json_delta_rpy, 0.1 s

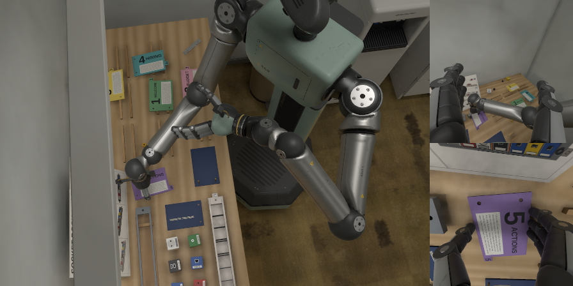R 618 -226 19, 0 -1 -100, -52 -85 1, 95, tips 0 -57 145, 23 56 147, 0 56 147, -23 55 146. L 423 -107 622, 31 -92 -24, -94 -33 4, 126, tips 0 76 145, 23 -74 147, 0 -74 147, -23 -74 147. Base. Camera 744 288 1758, -24 -23 -94, -67 74 -1

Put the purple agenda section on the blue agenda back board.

{"right": {"grip": 0.68, "index": {"index_x": 0.0, "index_y": -3.5, "index_z": -0.1}, "middle": {"middle_x": 0.0, "middle_y": -3.4, "middle_z": -0.1}, "ring": {"ring_x": 0.0, "ring_y": -3.4, "ring_z": -0.1}}}
